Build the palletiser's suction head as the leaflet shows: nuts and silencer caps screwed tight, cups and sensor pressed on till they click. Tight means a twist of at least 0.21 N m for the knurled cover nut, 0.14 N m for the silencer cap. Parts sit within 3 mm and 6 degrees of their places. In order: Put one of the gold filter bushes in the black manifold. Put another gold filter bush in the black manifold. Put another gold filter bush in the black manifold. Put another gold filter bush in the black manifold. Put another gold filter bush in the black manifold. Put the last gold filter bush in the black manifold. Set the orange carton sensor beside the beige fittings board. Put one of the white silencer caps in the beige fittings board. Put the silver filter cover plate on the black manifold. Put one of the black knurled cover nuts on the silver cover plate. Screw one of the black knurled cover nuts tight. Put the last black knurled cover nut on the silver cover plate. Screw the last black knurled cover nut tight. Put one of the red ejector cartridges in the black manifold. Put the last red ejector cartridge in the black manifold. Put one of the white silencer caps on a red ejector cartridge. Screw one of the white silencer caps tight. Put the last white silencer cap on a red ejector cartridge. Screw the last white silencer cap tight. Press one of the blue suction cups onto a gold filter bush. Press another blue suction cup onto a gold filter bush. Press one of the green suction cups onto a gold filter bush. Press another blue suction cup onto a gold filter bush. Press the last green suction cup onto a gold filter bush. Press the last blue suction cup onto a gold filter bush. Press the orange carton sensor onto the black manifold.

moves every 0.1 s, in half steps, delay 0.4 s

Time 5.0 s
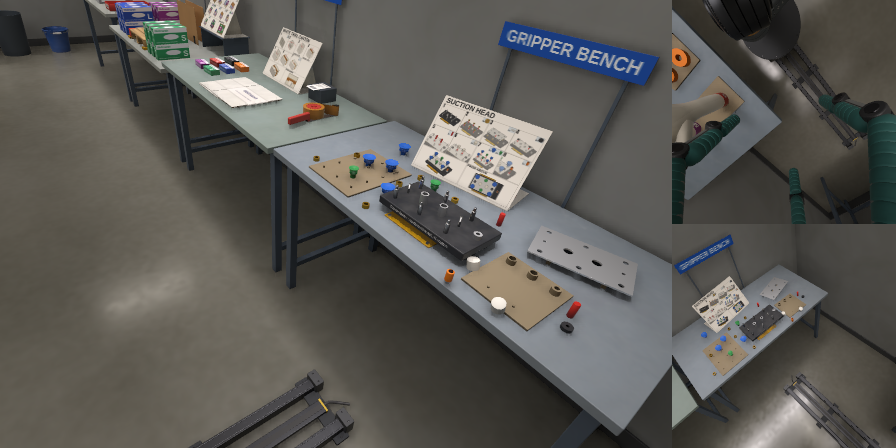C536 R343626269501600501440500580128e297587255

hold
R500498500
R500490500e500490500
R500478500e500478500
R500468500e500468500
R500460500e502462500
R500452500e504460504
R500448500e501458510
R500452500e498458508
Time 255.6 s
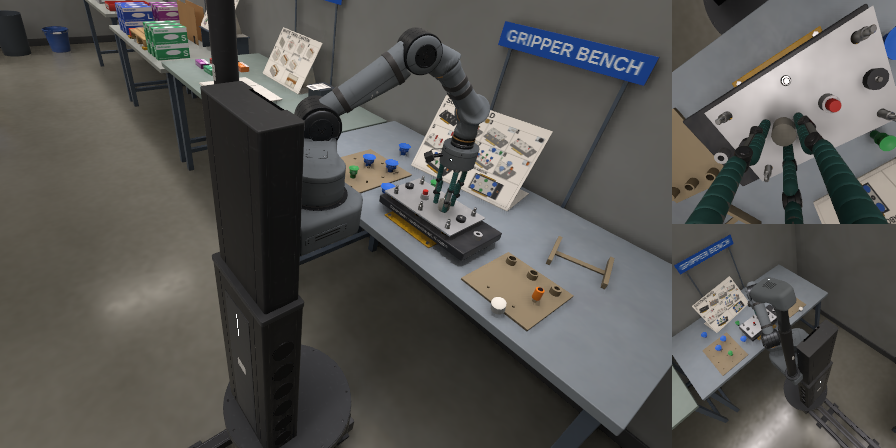C536 R597659511500600500432500573041e552550500

R498500500500616500500e492510500
R498500500500616500500
R498500500500616500504
R500500500500616502500
R498500500500606500500
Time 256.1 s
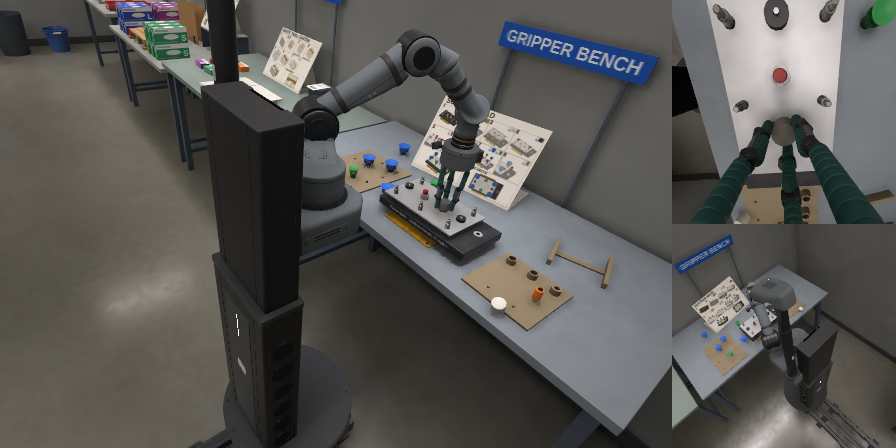C536 R597660510500600500535500594034e551551500

R498500500500566500500e496508500
hold
hold
R498500500500502500500
hold
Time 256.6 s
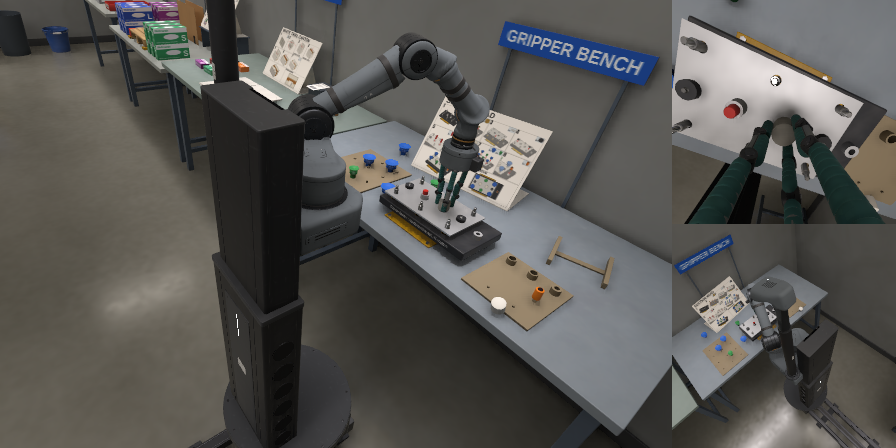C536 R597660510501600500599499514034e549553500

hold
R500500500500502500515
hold
hold
hold
R500496500
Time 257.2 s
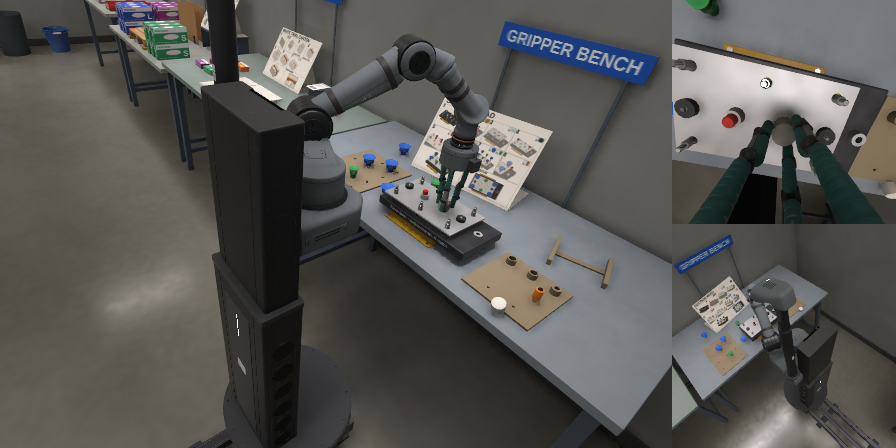C536 R597660510501600500600499504034e549554500

R500482500
R500464500
R500448496
R501442490500498500500
R508458464500488498500
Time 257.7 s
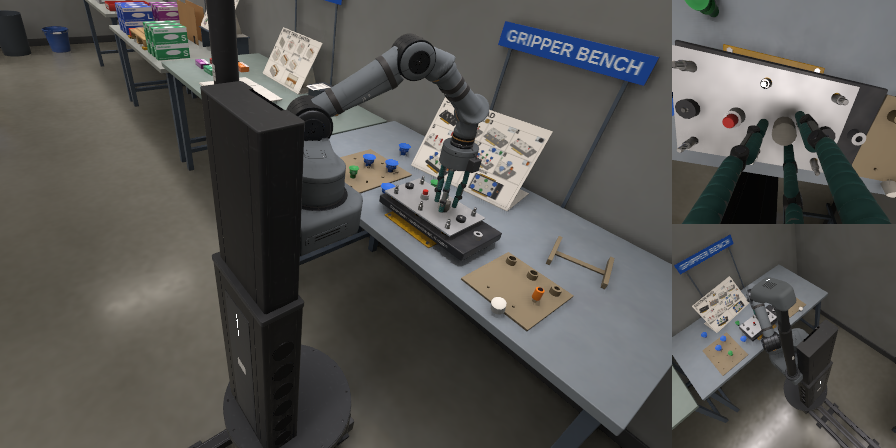C536 R597659511501600500600499503049e549554500

R513480435502478494500
R517500413501474490500
R519512403501472488500
R519516401501470488500e497500444
R519516399501470488500e499508440
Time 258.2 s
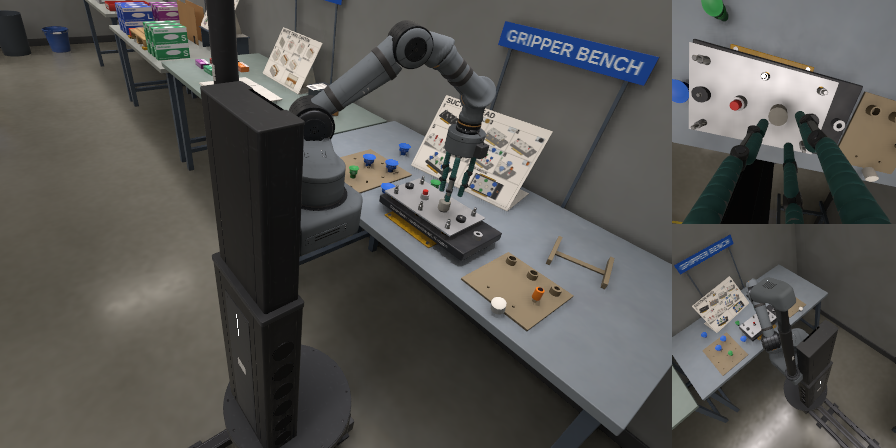C536 R598647505503600500600497509049e545546497

R519518399501470486500
R519516401499470486500
R519518399499470488500
R519516401501470488500
R519518401501470486500
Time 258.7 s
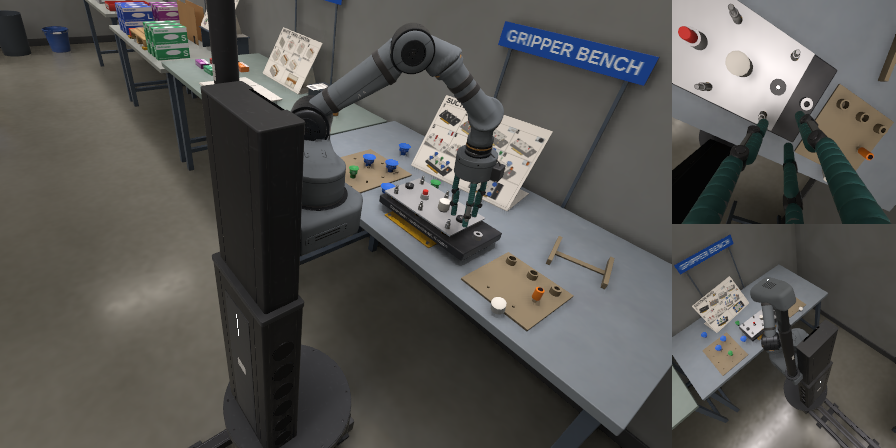C536 R603650479513599505592486536049e544545482

R519518399501470486500
R517516401501470488500
R519516401499468488500
R519518403499470486500
R517518411501472486500
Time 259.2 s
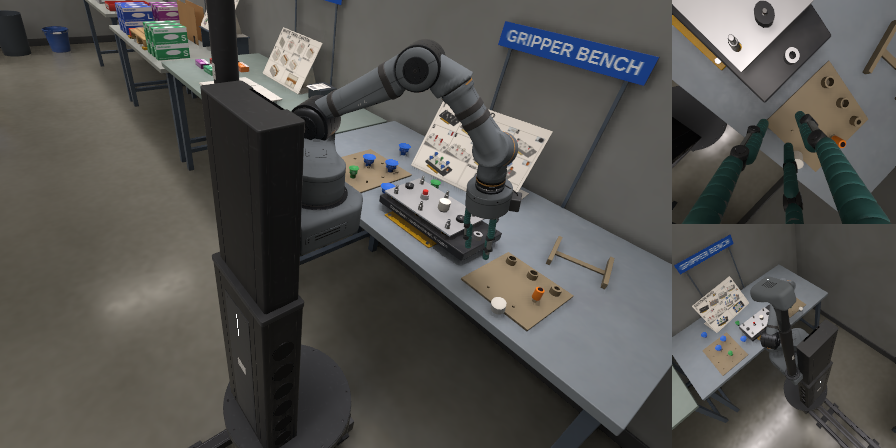C536 R608655451523597511576475560049e547549464

R514518429501478490500
R514520453500484494500
R509520481500492496500
R506516498
R502508504
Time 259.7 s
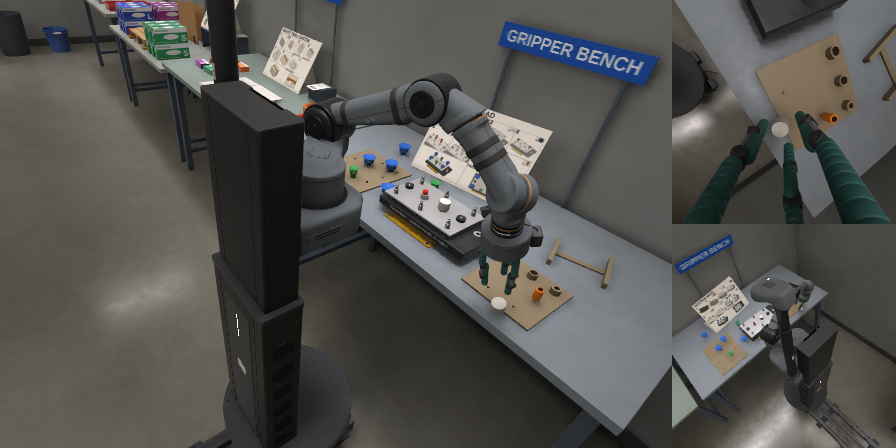C536 R613660425530593520553467578049e552560445

hold
hold
hold
hold
R500514502498500500507
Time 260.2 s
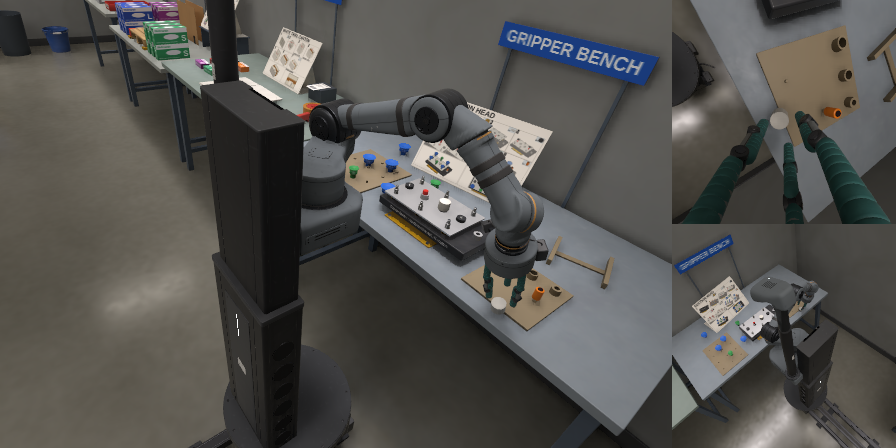C536 R615664421531593522548465580049e555566440

R500530504
R502538506498500500500
R504542508
R506538508498500500500
R508530508
R508520506
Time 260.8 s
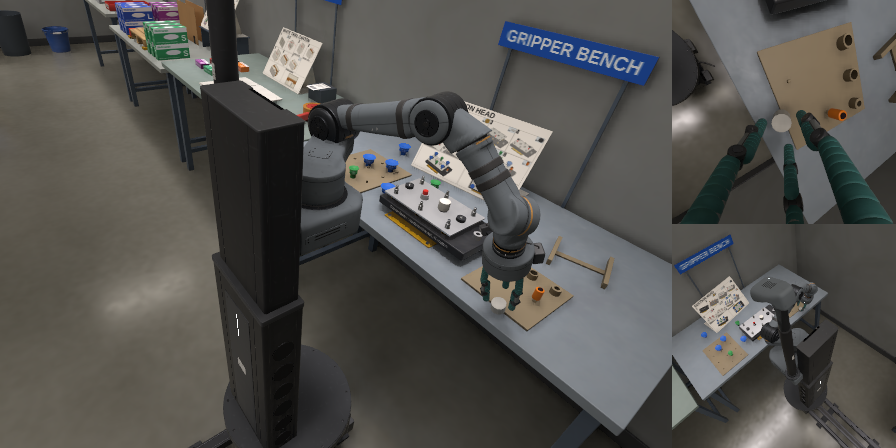C536 R615668422531593521548466581056e556567440

R506512502500502500473
R502506500
hold
hold
hold
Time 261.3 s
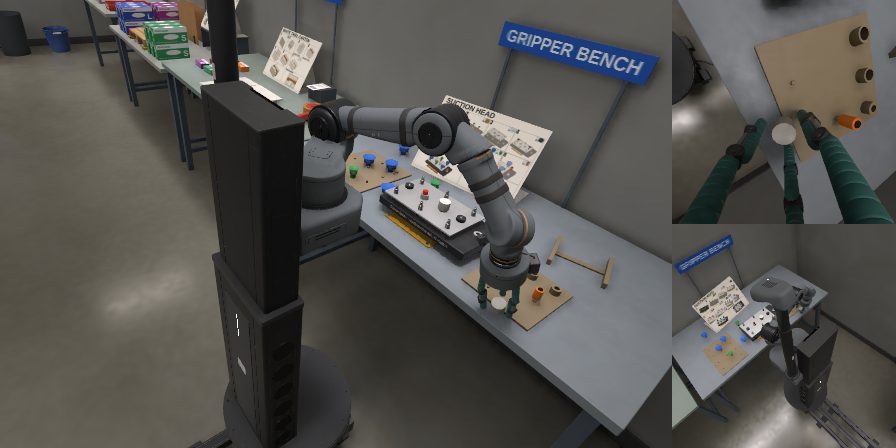C536 R617676424530593520548467581056e558573440

hold
hold
hold
R500498500500500500493
R498484500
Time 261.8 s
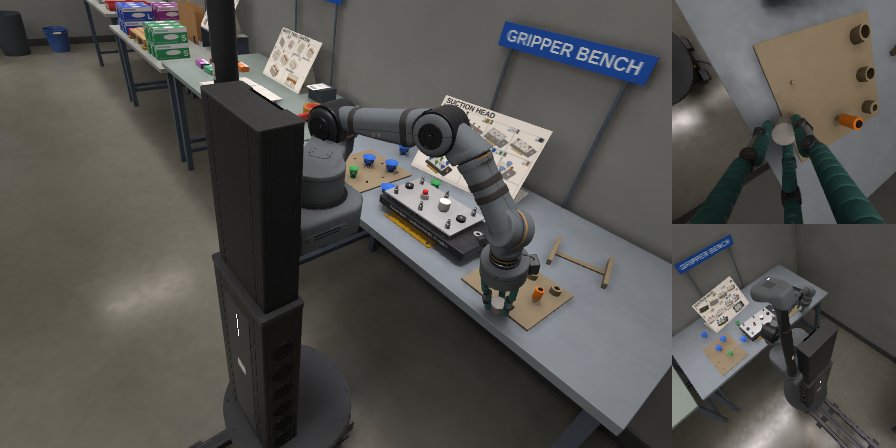C536 R617676424530593520549467581034e558574440

R498466498500500500504
R498448498
R498436502500498500500
R497436514500490500500
R492442530500478498500
R485458555502454496500
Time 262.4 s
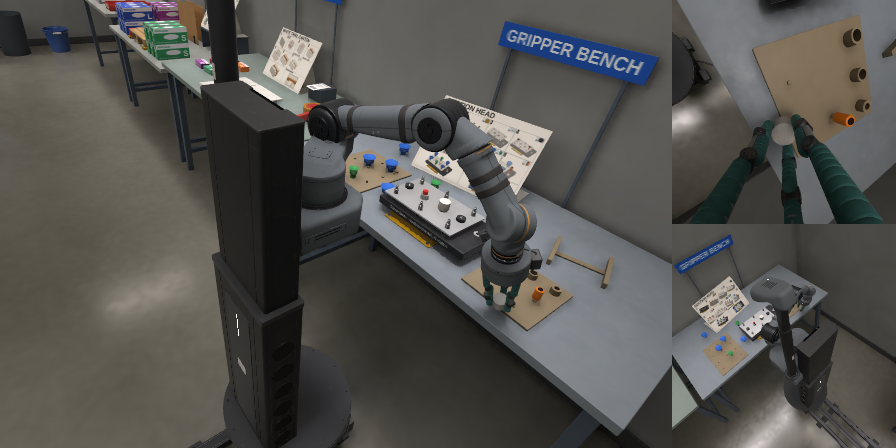C536 R617671424531593520549467581034e558571441

R476474575502432494500
R475486589502424492500
R473488594501422490500
R471486594501422490500
R469486592502422492500
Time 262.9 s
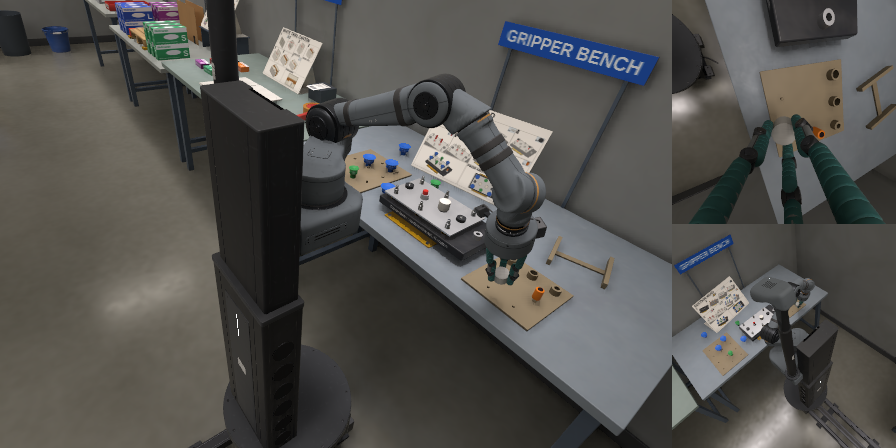C536 R614656432528592527526466591034e554560445

R471488592498422492500
R473488592495422490500
R471488592493424488500e495492558
R469488590493424486500e489492561
R471486588493424486500e489488563
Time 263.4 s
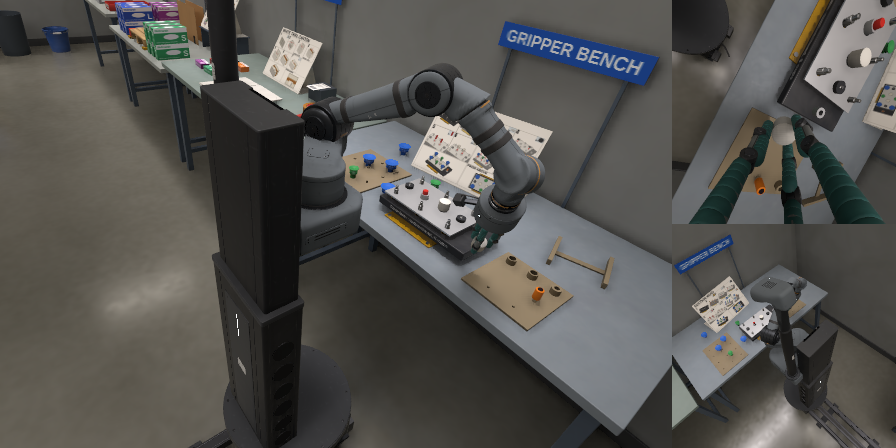C536 R606653457510591541455467583034e555557453

R473486588493424486500
R473488590491424486500
R473488588489426485500
R473488588489426485500
R475486585487428483500
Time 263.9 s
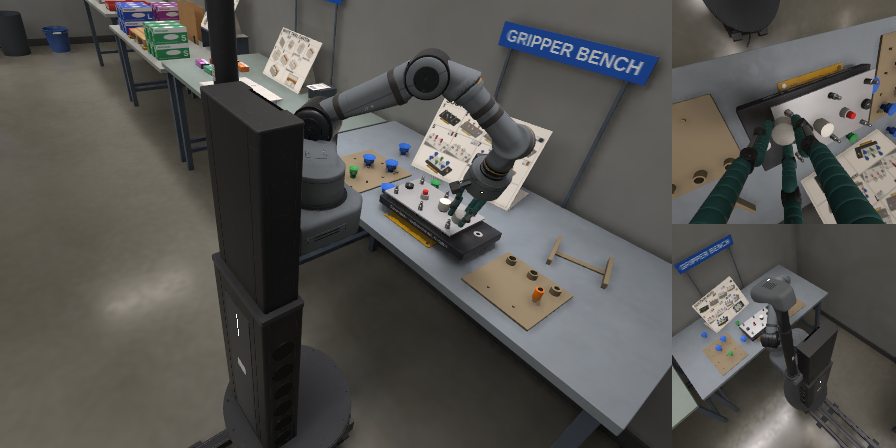C536 R598649482493593535407481532034e553554468

R475488585485428481500
R475488585485428481500e454494569
R474490583485428481500e451500565
R478496577485432481500
R485512555489454487500
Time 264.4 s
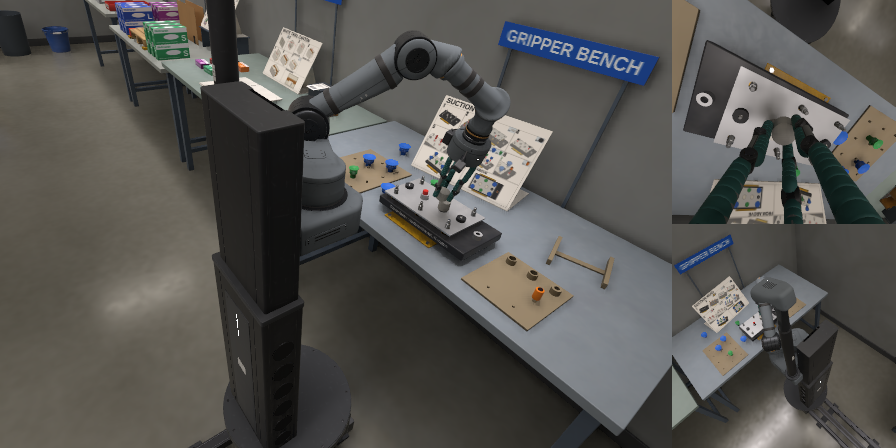C536 R591645506489598517407495464034e547550488

R492528530496478494500
R497530512500490498500
R500522504
R500512500
hold
